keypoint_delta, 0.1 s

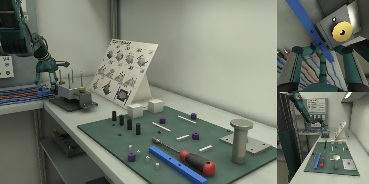R -421 321 1237, 2 100 -3, -33 -2 -94, 22, tips 0 -18 150, 18 10 151, -18 10 151. Base. Camera 361, 0 26 97, 100 0 0

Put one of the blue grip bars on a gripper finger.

R500501500499499496502499504i501500501m500502500 B500500500
